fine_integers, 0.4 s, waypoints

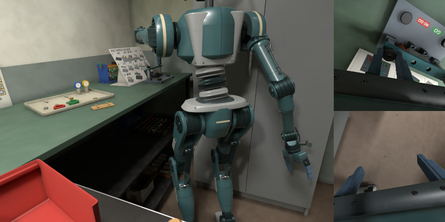R -155 -444 494, -27 -21 -94, -96 -5 29, 110. L 626 144 1028, 1 0 -100, -94 35 0, 26. Base. Camera -870 368 1181, 93 -16 -34, -19 -98 -5
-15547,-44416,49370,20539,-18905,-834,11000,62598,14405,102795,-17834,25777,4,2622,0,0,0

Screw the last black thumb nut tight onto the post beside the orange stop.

-15554,-44422,49386,20538,-18903,-834,11000,62509,14356,102789,-4911,31067,64,1821,-14,-6,2
